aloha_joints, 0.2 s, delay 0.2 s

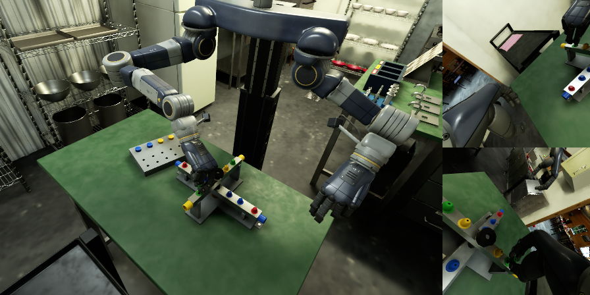R joints 25 79 -94 97 70 -46 -10, 477 50 982, 28 -1 -96, 16 99 4, 5, tips 15 35 123, 24 55 125, 7 56 125, -10 43 56, -22 42 51. L joints 87 68 -66 104 80 -80 -11, 442 377 1059, 0 -1 -100, -94 35 -1, 37, tips 15 -21 125, 23 -72 125, 6 -73 125, -10 -40 66, -21 -39 60. Torso joints 625. Base. Camera 881 301 1527, -69 -33 -64, -48 88 6
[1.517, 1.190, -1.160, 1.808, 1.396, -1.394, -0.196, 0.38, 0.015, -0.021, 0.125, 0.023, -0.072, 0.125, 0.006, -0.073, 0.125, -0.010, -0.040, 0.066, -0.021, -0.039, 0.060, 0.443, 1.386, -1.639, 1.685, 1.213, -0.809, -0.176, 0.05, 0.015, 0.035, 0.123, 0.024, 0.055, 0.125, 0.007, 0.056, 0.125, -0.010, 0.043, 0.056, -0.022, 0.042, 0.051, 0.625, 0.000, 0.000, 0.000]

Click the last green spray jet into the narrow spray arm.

[1.517, 1.190, -1.160, 1.808, 1.396, -1.394, -0.196, 0.38, 0.015, -0.020, 0.124, 0.023, -0.072, 0.125, 0.006, -0.073, 0.125, -0.010, -0.040, 0.065, -0.021, -0.039, 0.060, 0.447, 1.371, -1.648, 1.679, 1.204, -0.794, -0.193, 0.00, 0.016, 0.055, 0.116, 0.021, 0.044, 0.121, 0.006, 0.046, 0.120, -0.010, 0.044, 0.055, -0.021, 0.041, 0.052, 0.625, 0.000, 0.000, 0.000]
